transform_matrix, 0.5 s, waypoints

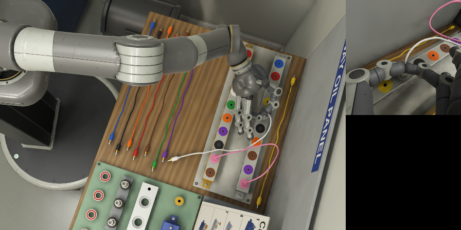R 810 -18 62, 57 -60 -56, -73 -69 -1, 0, tips 0 -9 158, 30 96 175, 0 10 160, -30 95 176. Base. Camera 543 -364 1408, -2 23 -97, 99 10 0
matrix: 0.378 -0.728 0.572 0.810 -0.411 -0.686 -0.601 -0.018 0.830 -0.008 -0.558 0.062; gripper: 0.000; thumb: 0.000 -0.009 0.158; index: 0.030 0.096 0.175; middle: 0.000 0.010 0.160; ring: -0.030 0.095 0.176
base: 0.000 0.000 0.000

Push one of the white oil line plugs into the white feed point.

matrix: 0.381 -0.728 0.570 0.809 -0.411 -0.685 -0.601 -0.018 0.828 -0.006 -0.560 0.059; gripper: 0.017; thumb: 0.000 -0.021 0.158; index: 0.030 0.124 0.158; middle: 0.000 0.020 0.160; ring: -0.030 0.123 0.158
base: 0.000 0.000 0.001
